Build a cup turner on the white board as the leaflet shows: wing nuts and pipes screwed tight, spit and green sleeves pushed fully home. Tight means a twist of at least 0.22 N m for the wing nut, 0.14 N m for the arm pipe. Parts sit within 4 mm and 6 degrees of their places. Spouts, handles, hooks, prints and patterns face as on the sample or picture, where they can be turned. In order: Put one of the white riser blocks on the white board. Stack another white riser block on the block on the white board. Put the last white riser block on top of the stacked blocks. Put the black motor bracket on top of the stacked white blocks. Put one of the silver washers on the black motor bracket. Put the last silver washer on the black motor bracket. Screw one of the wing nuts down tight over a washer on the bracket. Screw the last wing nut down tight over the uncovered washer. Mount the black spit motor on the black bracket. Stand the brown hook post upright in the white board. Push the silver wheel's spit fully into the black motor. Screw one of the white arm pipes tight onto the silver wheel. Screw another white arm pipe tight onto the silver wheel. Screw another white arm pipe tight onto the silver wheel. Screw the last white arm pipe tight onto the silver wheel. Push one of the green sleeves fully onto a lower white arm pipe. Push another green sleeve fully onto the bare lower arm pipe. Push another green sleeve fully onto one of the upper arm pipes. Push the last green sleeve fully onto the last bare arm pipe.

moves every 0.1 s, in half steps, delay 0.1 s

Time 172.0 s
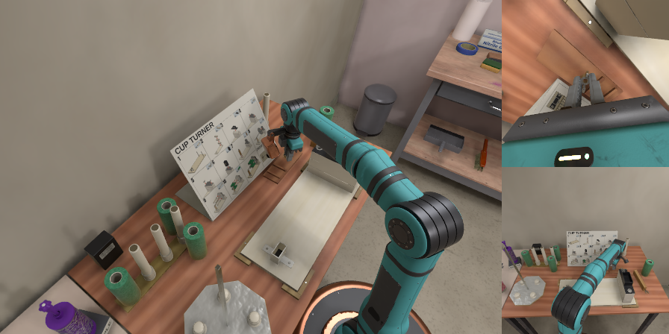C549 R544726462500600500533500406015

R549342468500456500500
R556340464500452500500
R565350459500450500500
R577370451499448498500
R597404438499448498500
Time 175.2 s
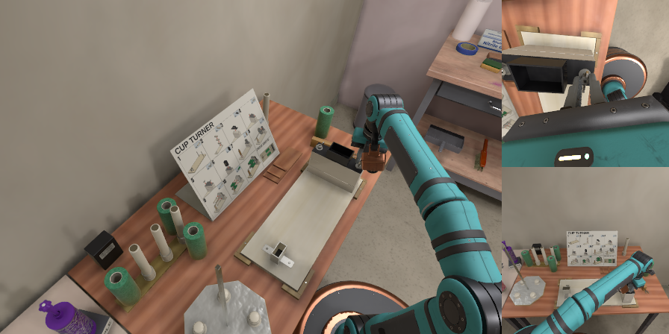C549 R602697432500600500595500470015

R500506497
R502504499
hold
hold
hold
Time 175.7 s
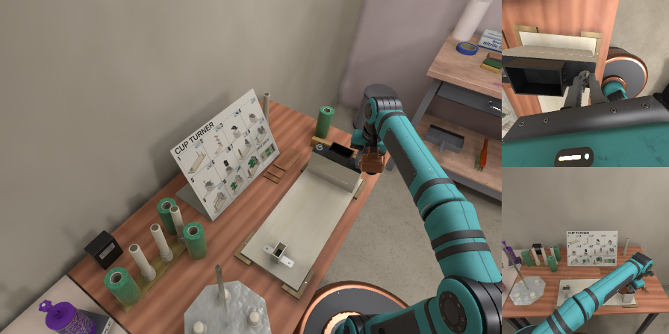C549 R602699432500600500595500470015

R503502497
R503504497
hold
R502502499500508500500
R502500499500546500500
R502500499500590500500
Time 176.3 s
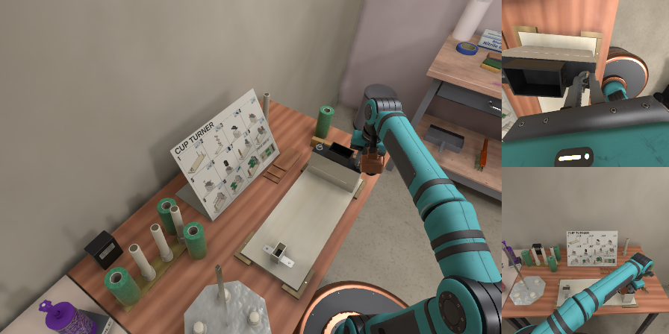C549 R602700431500600500595500468015

R502500499500624500500
R502500499500640500500
R502500499500646500500
R502500499500648500500
R502500499500648500500
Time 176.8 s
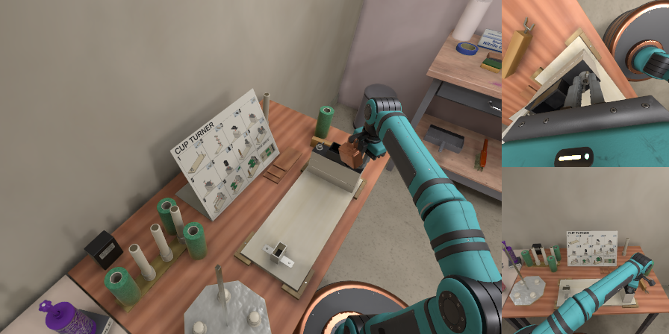C549 R602700432500600500539500408015

R502500499500650500500
R502498499502650499500
R502498499502650499500
R502498499502648499500
R502498499503648500500
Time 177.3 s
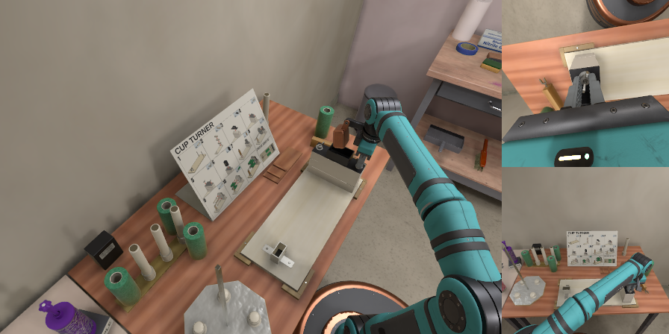C549 R602700432500600500441500419015

R502498499503646500500
R503498497502646499500
R503498497502646499500
R503498497502648499500
R503498497502648499500
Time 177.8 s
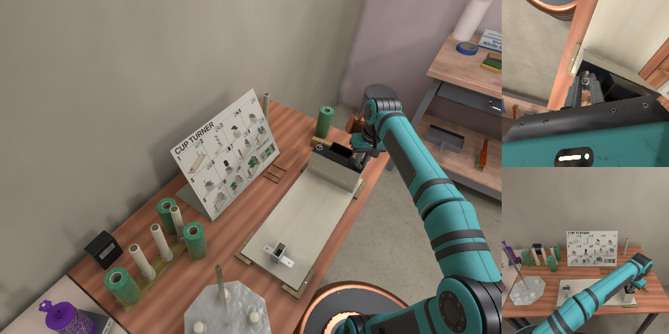C549 R602700432500600500400500507015

R503498497500648500500
R503498497500648500500
R503498497500648500500
R503498497500648500500
R503498497500648500500
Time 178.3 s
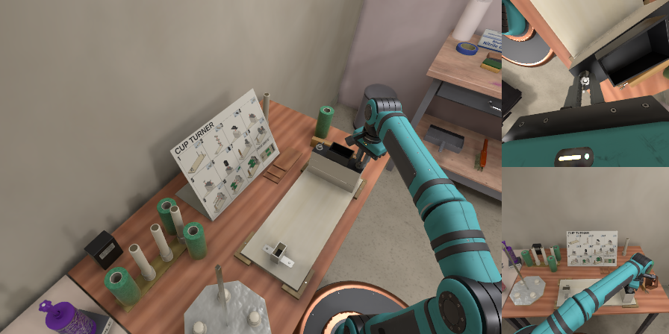C549 R602700432500600500454500589015

R503498497500648500500
R503498497500646500500
R502498499500646500500
R502498499500648500500
R500498497500648500500
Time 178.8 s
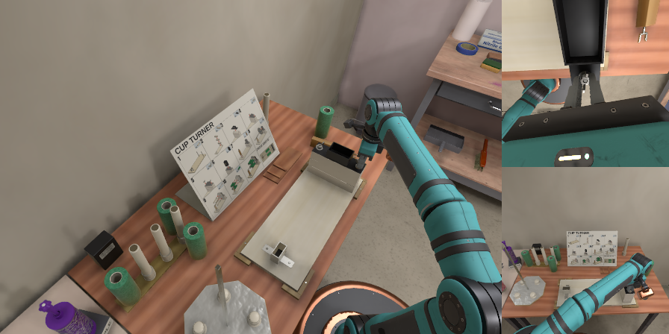C549 R602700432500600500551500586015

R502498499500640500500
R502498499500602500500
R502498499498560501529
hold
hold
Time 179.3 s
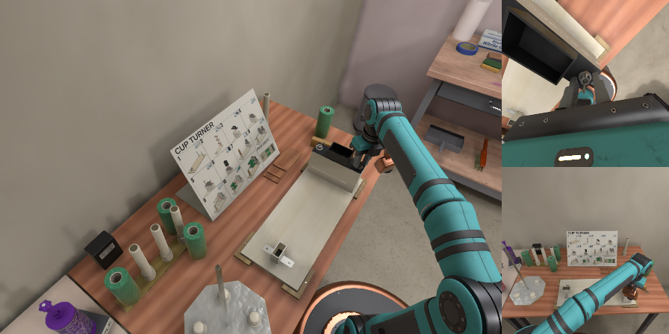C549 R602700432500600500595500530027

hold
R502496496500492500500
R502496496500454500500
R502496499500408500500
R502496499500372500500
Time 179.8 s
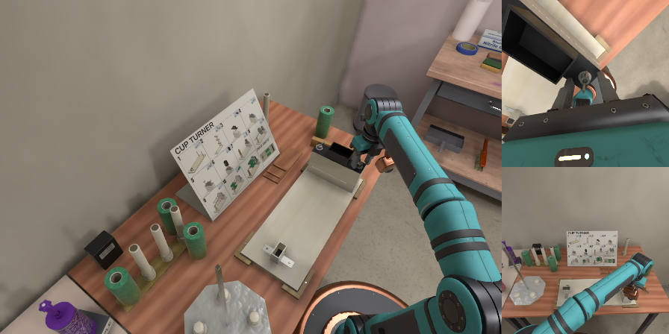C549 R602700431500600499593500537044

R502496499501356502500
R500498497501352502500
R500498497501350502500
R500498497502350499500
R502498499502350499500
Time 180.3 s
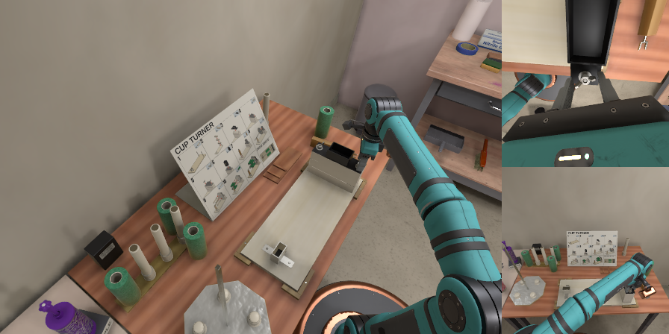C549 R602700432500600499520501598044

R503498497502350499500
R503498497501350502500
R502498496501348502500
R500496497501348502500
R500496497500348500500
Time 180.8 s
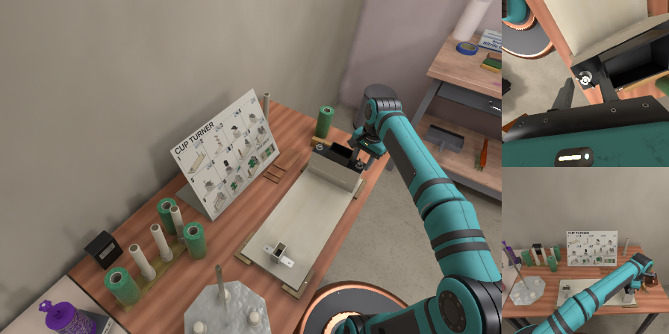C549 R602700432500600500426500567044

R502498499500350500500
R502498499500350500500
R503498497501350502500
R502498496501350502500
R502498496500350500500
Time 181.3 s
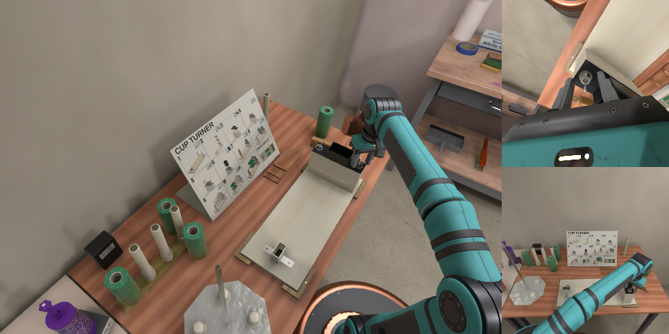C549 R602700432500600500402500480044

R500498497500350500500
R502498499500350500500
R502496499500350500500
R502496499500348500500
R502496499500348500500
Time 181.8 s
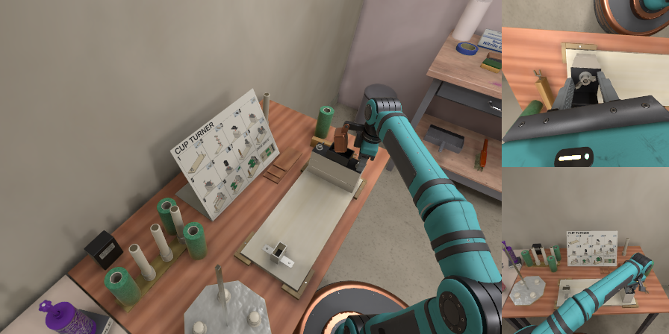C549 R602700432500600500478500403044

R502498499500348500500
R502498499498350501500
R500498497500350500500
R500498497500350500500
R502498496500358500500
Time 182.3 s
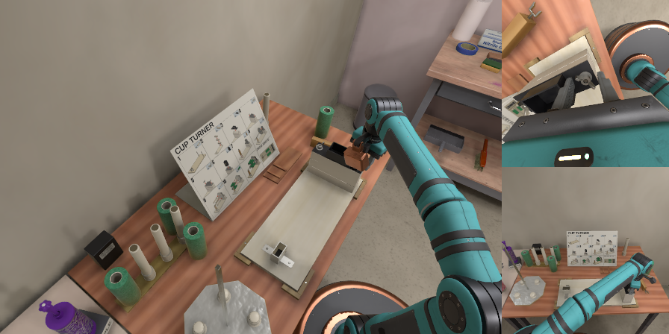C549 R602700432500600500566500424044

R502498496500396500500
R503498497500440500500
hold
R502498499
hold
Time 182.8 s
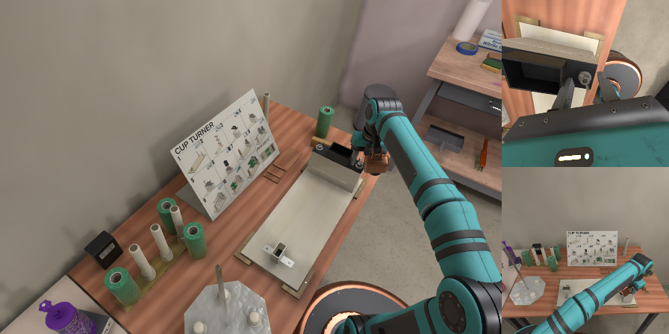C549 R602700432500600500598500482044

hold
R500498497500500500460
R500498497500500500460
R500498497500500500466
hold
hold
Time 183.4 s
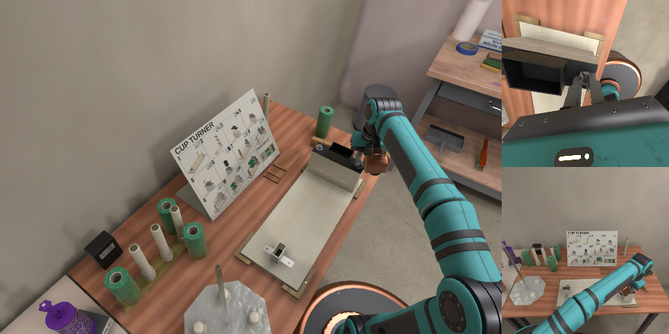C549 R602700432500600500598500482016

hold
R503498497500526500500
R502498499500570500500
R502498499500612500500
R502498499500636500500
R500498497500646500500
R500498497500650500500
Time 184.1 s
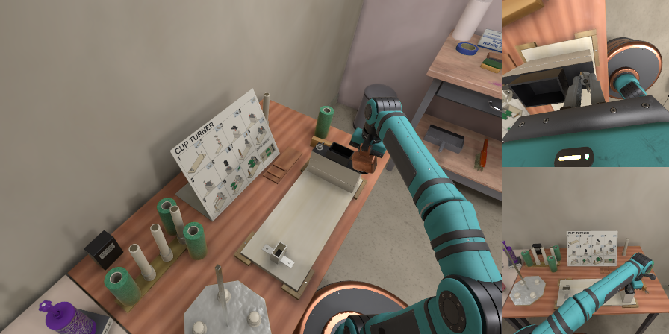C549 R602700432500600500579500438016

R500498497500650500500
R500498497500650500500
R502498499500650500500
R502498499501652502500
R502498499503652500500
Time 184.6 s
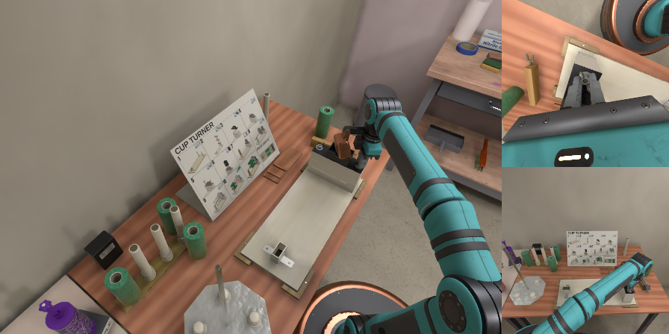C549 R602700432500600499487499401016

R502498499502652499500
R502498499502650499500
R502498499500650500500
R502498499500650500500
R502498499500650500500
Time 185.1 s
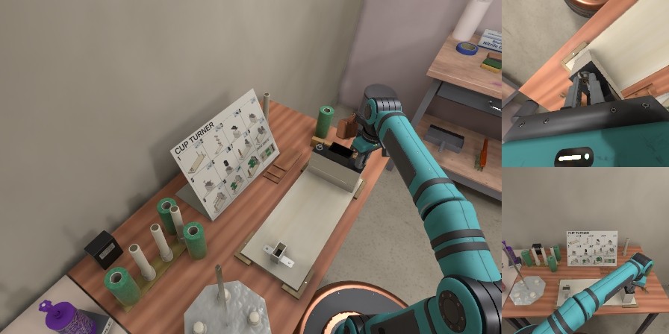C549 R602700432500600500412500452015

R502498499502652499500
R502498499502652499500
R502498499502652499500
R502498499500650500500
R502498499500650500500
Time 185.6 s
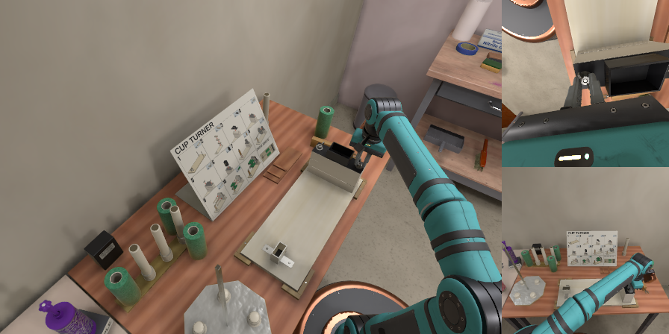C549 R602700432500600500420500560015

R502498499500650500500
R502498499500650500500
R502498499500650500500
R502498499500652500500
R502498499500652500500
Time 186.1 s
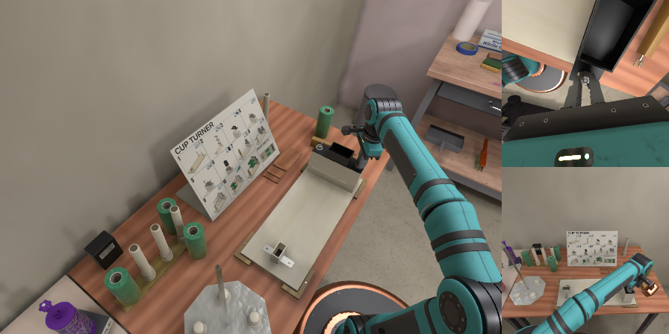C549 R602700432500600500511500599015

R502498499500652500500
R502498499500650500500
R502498499500626500500
R502498499500582500500
R502498499500540500529
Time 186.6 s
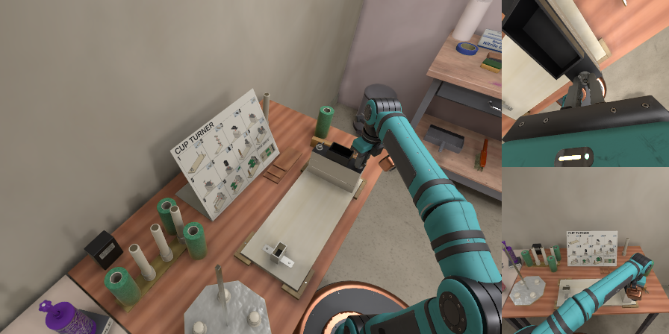C549 R602700431500600500590500543015

hold
hold
hold
R500498497500474500500
R500498497500430500500
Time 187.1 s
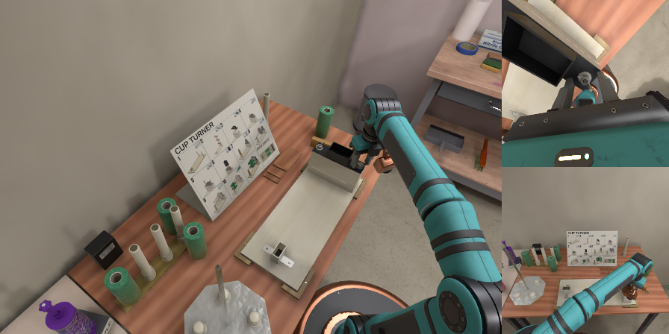C549 R602700432501600500597499526044

R500498497500388500500
R502498499500362500500
R502496499500354500500
R503496497500350500500
R502498496500350500500
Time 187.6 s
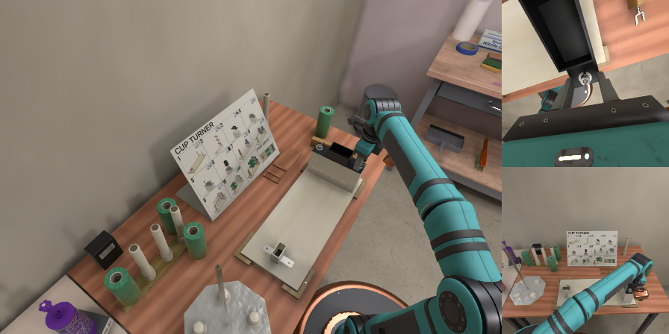C549 R602700432500600500558500581044

R502498496500350500500
R500498497500350500500
R502498499501350502500
R502498499501348502500
R502498499501348502500
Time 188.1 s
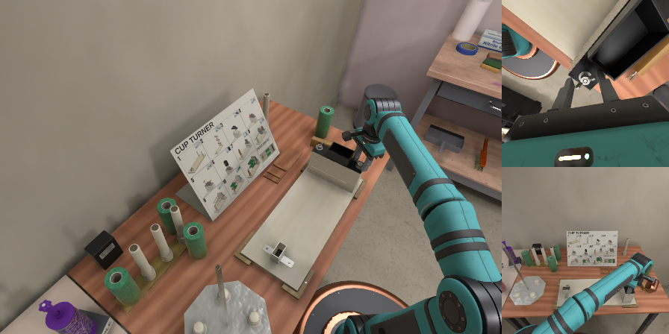C549 R602700432500600500459500591044

R500498497500350500500
R502498496500350500500
R502498496500350500500
R503496497500350500500
R502496499501350502500
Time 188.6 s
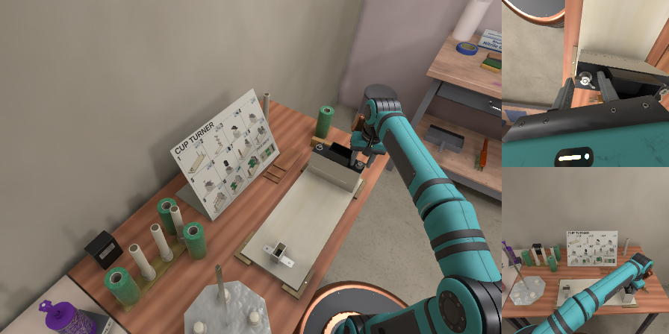C549 R602700432500600500401500511044

R502496499501350502500
R502498499500348500500
R500498497500348500500
R500498497500348500500
R500498497500350500500
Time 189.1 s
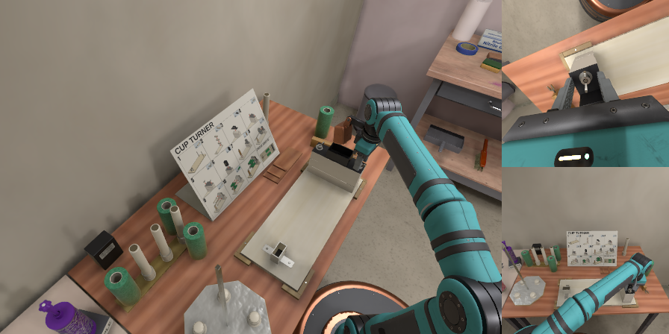C549 R602700432500600500440500420044

R503498497500350500500
R503498497500350500500
R503498497500350500500
R502498499500350500500
R500498497500350500500
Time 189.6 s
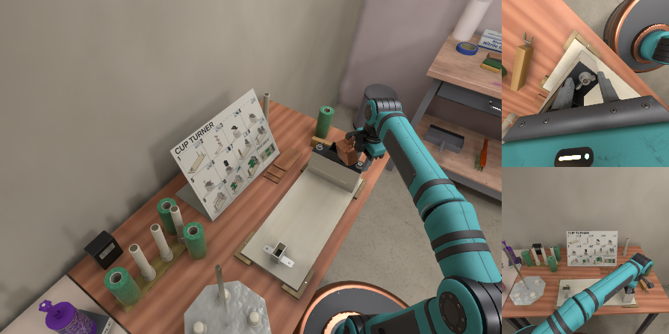C549 R602700432500600500539500408044

R500498497500350500500
R500498497500374500500
R502498499499418498500
hold
hold
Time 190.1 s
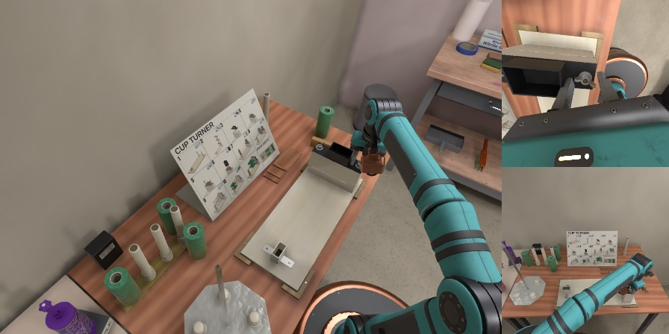C549 R602700432500600500596500471044

hold
hold
R502496496501500502460
R502496496501500502460
R502496496500500500464
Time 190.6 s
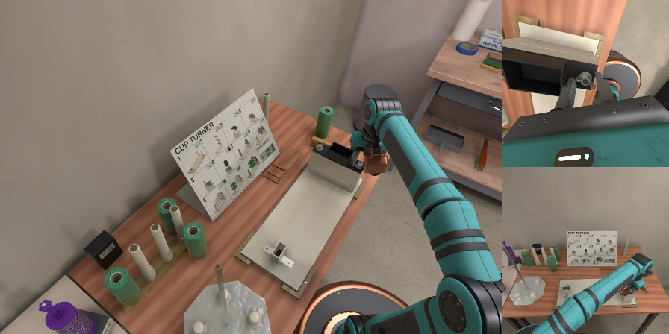C549 R602700432500600500598500481037

R502498499500500500500
R502498499500508500500
R502498499500546500500
R502498499500590500500
R502498499500626500500
